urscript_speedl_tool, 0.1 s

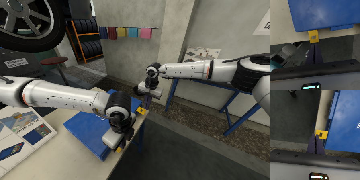R 75 434 402, -6 100 3, -86 -7 50, 3. L -56 434 180, -6 100 4, 51 -1 86, 2. Base. Camera 559, 0 59 81, 100 0 0

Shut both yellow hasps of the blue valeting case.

speedl(in_tool([0.004, 0.012, 0.071, 0.00, 0.00, 0.05]), a=5) # right
rq_move(242) # right
speedl(in_tool([0.017, -0.002, 0.071, 0.00, 0.00, 0.05]), a=5) # left
rq_move(243) # left
set_base([0.000, 0.000, 0.00])
